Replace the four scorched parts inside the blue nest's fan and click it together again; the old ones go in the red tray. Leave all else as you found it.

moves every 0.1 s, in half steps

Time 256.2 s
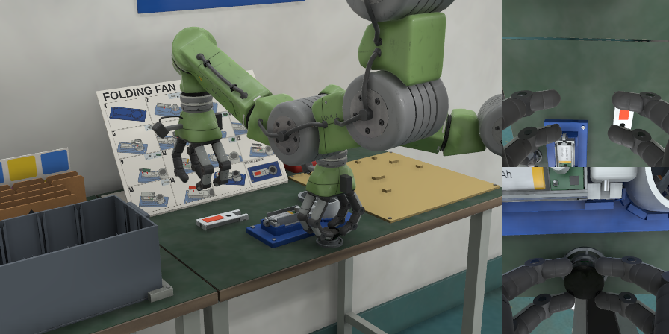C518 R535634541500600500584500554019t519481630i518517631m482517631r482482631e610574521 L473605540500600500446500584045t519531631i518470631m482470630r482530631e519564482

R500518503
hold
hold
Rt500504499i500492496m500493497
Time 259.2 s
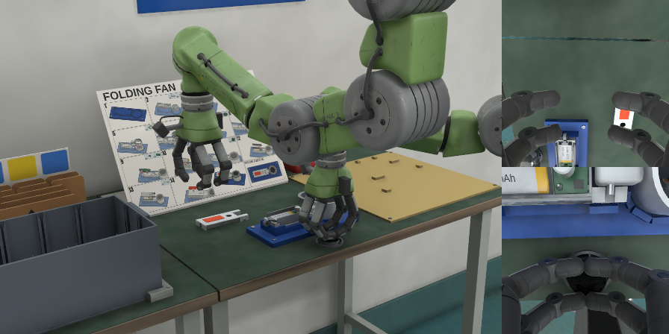C518 R534634541499600500584501554000t519492630i518506630m482506630r482493630e609575521 L473605539500600500446500584045t519531631i518470631m482470630r482530631e519564482

Rt500503501
Rt500509494i500485490m500485490r500515490
Rt500518485i500472475m500472476r500529475
R507524499t500524476i500465461m500466462r500536461
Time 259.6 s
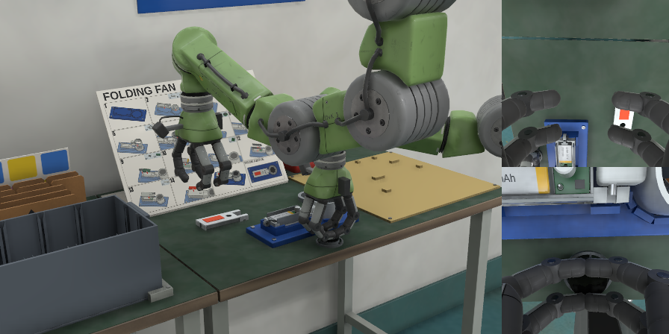C518 R534634540499600500584501554000t519495629i518506628m482505628r482494629e609575521 L473605539500600500446500584045t519531631i518470631m482470630r482530631e519564482

R507524499t499523479i500465464m500466465r500535464
R507528499i500465465
Rr500535465
hold
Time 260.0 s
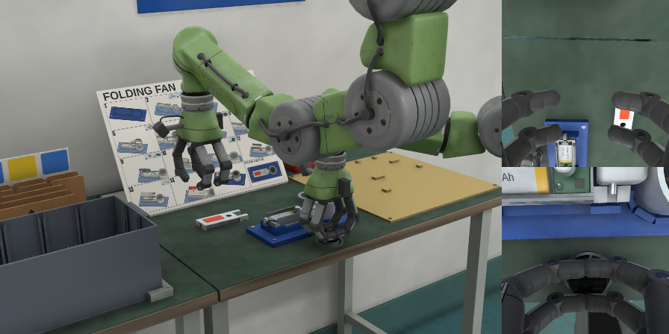C518 R534635540499600500584501554000t518495628i518505628m482505627r482494628e609575521 L473605539500600500446500584045t519531631i518470631m482470630r482530631e519564482

Rt501495503i500499503m500499503r500502503
hold
R507524499t501492502i500509503m500509503r500492503
R507508499t500488501i500515502m500515502r500486502
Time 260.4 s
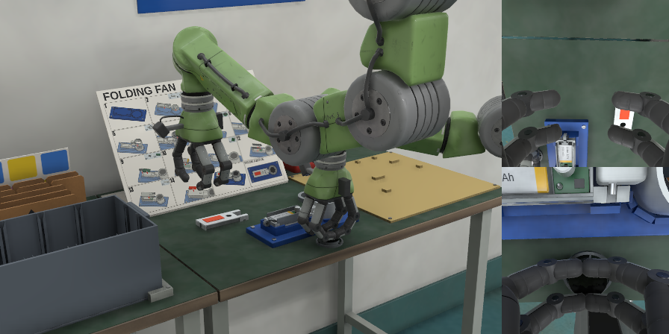C518 R534635540499600500584501554000t518491628i518506628m482507628r482493628e609575521 L473605539500600500446500584045t519531631i518470631m482470630r482530631e519564482

R507490499t500487503i500520502m500516503r500484502
R504486499t500487504i500519503m500515503r500484503
R502488499t500493501i500510501m500508501r500491501
Rt500499499i500501500m500502500r500498500
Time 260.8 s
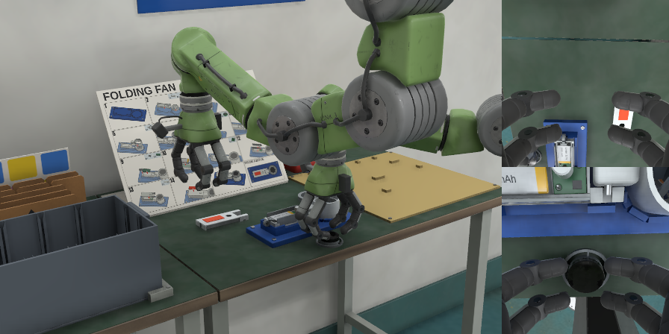C518 R534633541500600500584500554032t518477631i518525631m482523631r482477631e609574521 L473605540500600500446500584045t519531631i518470631m482470630r482530631e519564482

Ri500497500
Rr500502500
hold
hold
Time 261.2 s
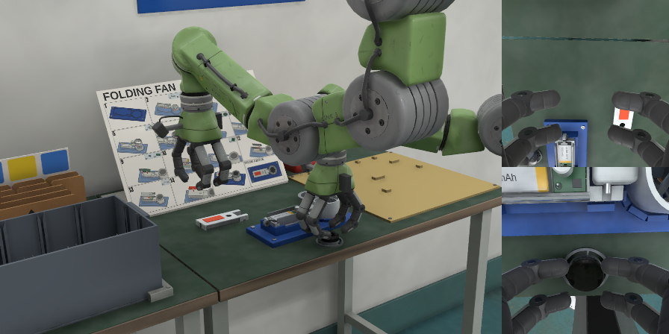C518 R535633540500600500584500554028t518478630i518522631m482522631r482478631e609574521 L473605540500600500446500584045t519531631i518470631m482470630r482530631e519564482

R502506499
R502512499
R502514499
R502514499
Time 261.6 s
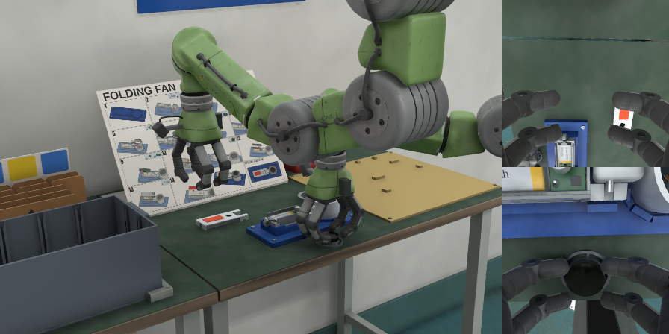C518 R535635540500600500584500554028t518478630i518522631m482522631r482478631e609575521 L473605539500600500446500584045t519531631i518470631m482470630r482530631e519564482

hold
hold
hold
R503500500t500504500i500495500m500495500r500505500
Rt500510500
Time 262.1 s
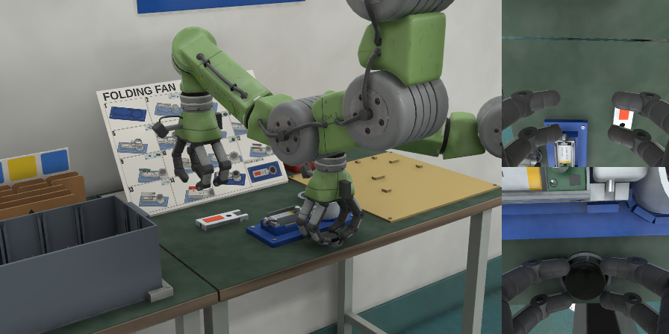C518 R535636541500600500584500554023t518480630i518520631m482520631r482480631e609575521 L473605540500600500446500584045t519531631i518470631m482470630r482530631e519564482

R502500499i500495500m500495500r500505500
Rt500497500i500498500m500499500r500505500
Ri500500499m500499499r500505500
Rt500500499i500496498m500496498r500503499
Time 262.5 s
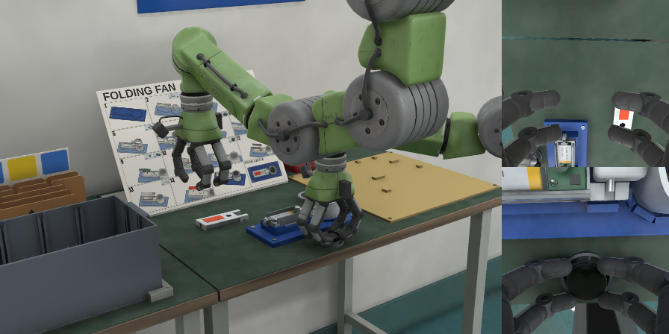C518 R535636540500600500584500554023t518480631i518519631m482519631r482484631e609575521 L473605539500600500446500584045t519531631i518470631m482470630r482530631e519564482

Rt500506498i500491496m500491496r500508496
Rt500509496i500486493m500487493r500512493
Rt500506497i500488494m500488494r500511494
Rt500505497i500490495m500490495r500509495
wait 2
R502498499
R502492499
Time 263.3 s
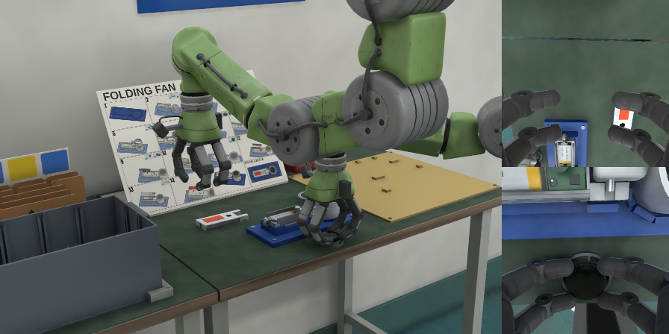C518 R535636540500600500584500554020t518483630i518518631m482518631r482483631e609575521 L473605540500600500446500584045t519531631i518470631m482470630r482530631e519564482

R500478500
R501460502500502500500
R502444506500516500500
R503436516500534500500
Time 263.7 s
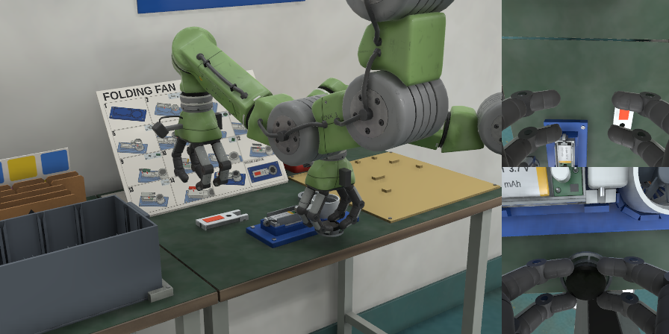C518 R535628541500600500586500550020t518483630i518518631m482518631r482483631e609573521 L473605540500600500446500584045t519531631i518470631m482470630r482530631e519564482

R504446533500558500500i500489495r500510495
R506464547500578500500t500506497i500488494m500489494r500511494
R505476553500588500500t500507496i500487493m500487493r500512493
R505480553499590498500i500486493r500513493
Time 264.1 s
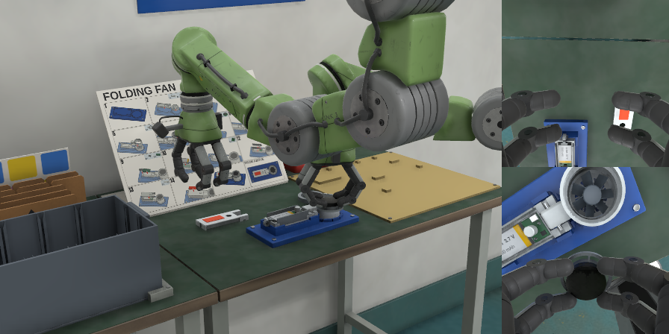C518 R535620550499600500600501502020t518483630i518518631m482518631r482483631e607572523 L473605539500600500446500584045t519531631i518470631m482470630r482530631e519564482

R505482556500590497500
R503484560502590499500
R500494562502584499500
R499508558500572500500
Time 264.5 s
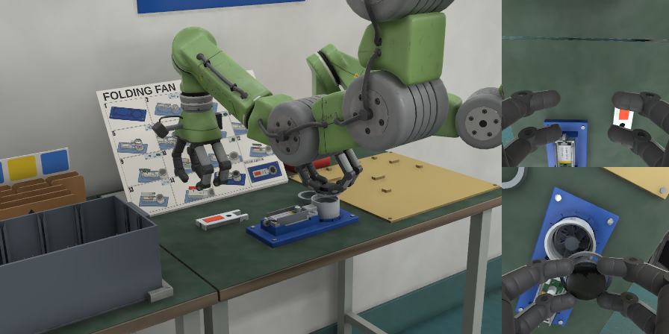C518 R536617562500600500581500441020t518483630i518518631m482518631r482483631e602572527 L473605539500600500446500584045t519531631i518470631m482470630r482530631e519564482

R499522540500546500500
R500526518503522500500
R501518504t500506497i500488494m500489495r500511494
Rt500505497i500490495m500491496r500509495
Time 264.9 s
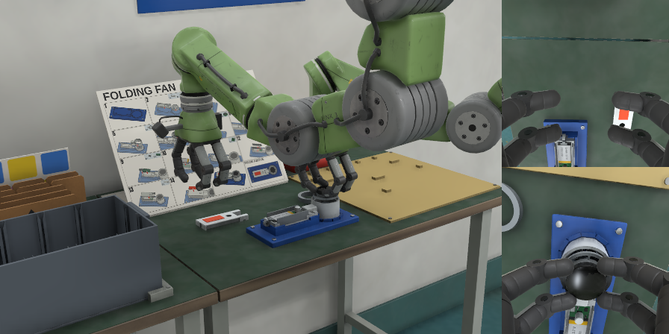C518 R535622568500600500566500425020t518483630i518518631m482518631r482483631e600575529 L473605540500600500446500584045t519531631i518470631m482470630r482530631e519564482

hold
hold
hold
R500504500
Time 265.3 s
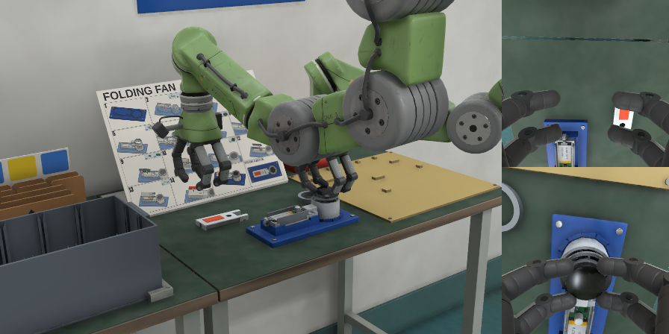C518 R535622568500600500566500425020t518483630i518518631m482518631r482483631e600575529 L473605540500600500446500584045t519531631i518470631m482470630r482530631e519564482

R498506501
R500506500
R502504499
R502502499
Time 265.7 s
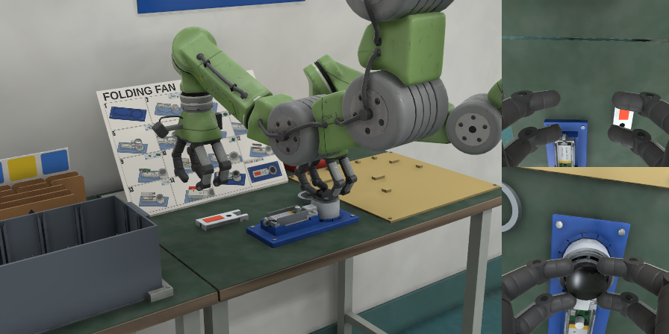C518 R535623568500600500566500425020t518483630i518518631m482518631r482483631e600576529 L473605540500600500446500584045t519531631i518470631m482470630r482530631e519564482

R502502499
R502504499
R502506499
R502506499
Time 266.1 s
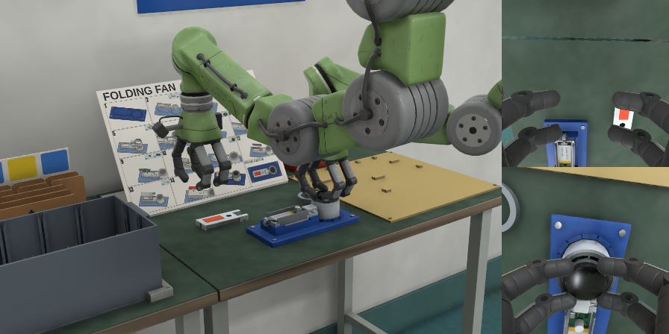C518 R535624568500600500566500425020t518483630i518518631m482518631r482483631e600576529 L473605540500600500446500584045t519531631i518470631m482470630r482530631e519564482

R502506499
hold
Ri500489495m500490495r500510495
Rt500506497i500488494m500489495r500511494
Rt500507496i500487493m500488494r500512493
Rt500506497i500489495m500490495r500510495
Rt500502499i500496499m500497499r500504499
Rt500499500i500501500m500501500r500499500
Rt500498500
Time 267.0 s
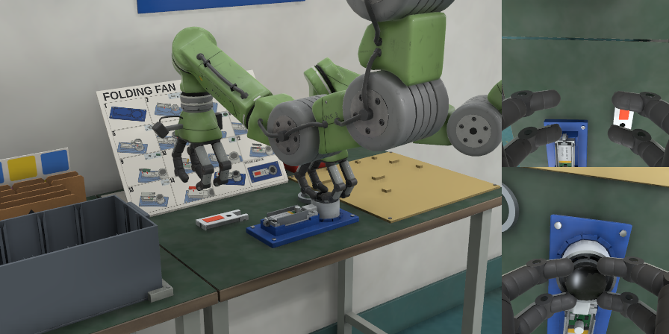C518 R535625568500600501566500425020t519482630i518518631m482518631r482483631e600576529 L473605539500600500446500584045t519531631i518470631m482470630r482530631e519564482

Rt500497500i500502500m500503500r500497500
Rt500497500i500503500m500503500r500497500
Rt500495500i500506500m500506500r500492500
Rr500492500
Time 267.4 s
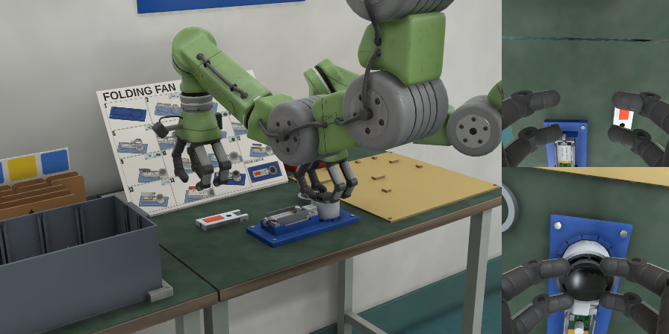C518 R535625568500600500566500425027t519479630i518521631m482522630r482480631e600576529 L473605540500600500446500584045t519531631i518470631m482470630r482530631e519564482

Rr500493500
Rr500495500
Rr500498500
Rr500501500
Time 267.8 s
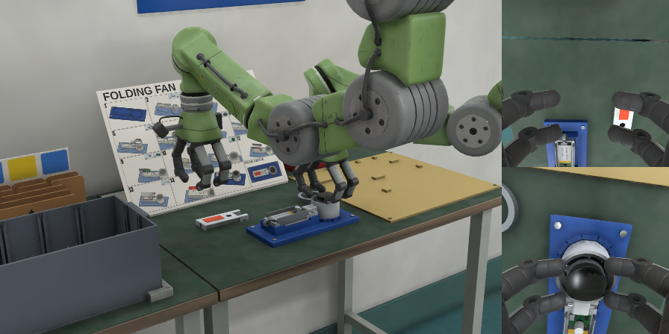C518 R535625568500600500566500425033t519476630i518525631m482525630r482474630e600576529 L473605540500600500446500584045t519531631i518470631m482470630r482530631e519564482

hold
Rr500502500
hold
R500496500r500501500 L503500500
R500480500 L508506516498500501500
R502464506500502500500m500499500 L517514536497500505500
R507462536500506500500i500499500 L527528561495500509500
